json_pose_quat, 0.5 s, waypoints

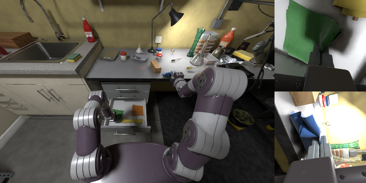R 595 -276 868, 99 1 -14, 14 0 99, 6. L 463 232 391, 37 0 -93, -93 1 -37, 6. Base. Head 0 48. Camera 21 0 1294, 67 0 -74, 0 -100 0
{"right": {"position": [0.595, -0.276, 0.868], "rotation": [0.461, 0.534, 0.535, 0.466], "gripper": 0.006}, "left": {"position": [0.463, 0.232, 0.391], "rotation": [0.132, -0.692, 0.698, -0.134], "gripper": 0.006}, "base": [0.000, 0.000, 0.000], "head": [-0.002, 0.838]}

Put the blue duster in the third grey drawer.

{"right": {"position": [0.595, -0.277, 0.868], "gripper": 0.000}, "left": {"position": [0.466, 0.238, 0.382], "gripper": 0.007}, "head": [-0.012, 0.835]}
